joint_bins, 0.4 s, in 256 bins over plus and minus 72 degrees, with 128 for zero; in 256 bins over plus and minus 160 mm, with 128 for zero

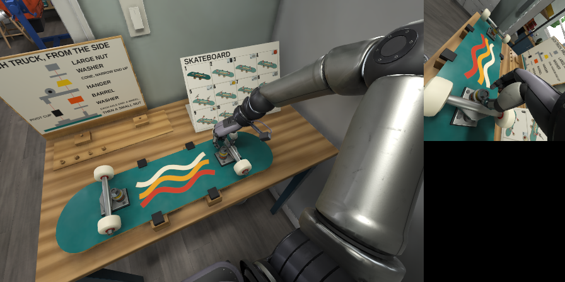R joints 149 37 -6 108 15 -37 -107, 442 -226 134, 0 0 -100, 37 93 0, 15, tips 13 20 105, 13 58 106, 5 37 63, -8 34 56. Torso joints 790. Base. Head -25 52. Camera 120 -34 636, 56 -26 -79, -42 -91 0

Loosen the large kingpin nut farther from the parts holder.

139 128 129 156 160 195 163 47 128 128 128 128 128 128 128 128 128 128 128 128 128 128 128 128 128 128
